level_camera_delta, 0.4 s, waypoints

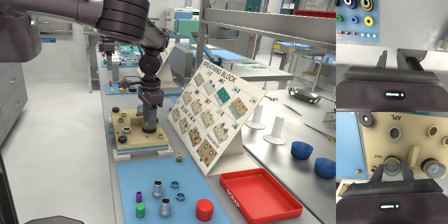R -45 384 783, 0 100 0, -43 0 90, 47. L -271 300 1196, 0 100 0, 28 0 -96, 27. Base. Camera 1321, 2 40 92, 100 -6 0

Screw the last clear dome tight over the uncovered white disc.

R500500500500505500515 L500500501 B500500500
